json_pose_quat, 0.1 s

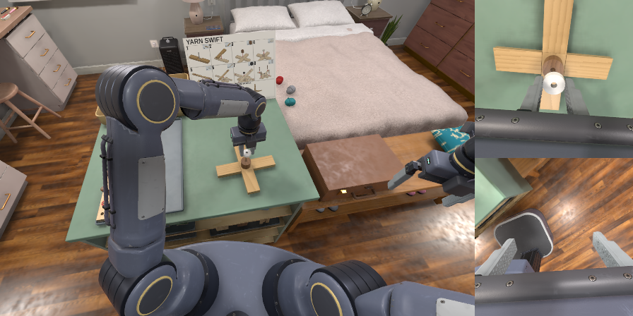R 287 -419 253, 0 0 -100, -30 -95 0, 110. L 483 7 110, 0 0 -100, 31 -95 0, 30. Base. Camera 44 5 692, 57 5 -82, 8 -100 0
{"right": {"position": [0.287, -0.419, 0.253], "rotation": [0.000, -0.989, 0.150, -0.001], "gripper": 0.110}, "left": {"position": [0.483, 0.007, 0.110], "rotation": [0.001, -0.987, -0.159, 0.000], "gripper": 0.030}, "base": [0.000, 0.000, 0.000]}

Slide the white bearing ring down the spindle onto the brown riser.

{"left": {"position": [0.483, 0.007, 0.107], "gripper": 0.000}}
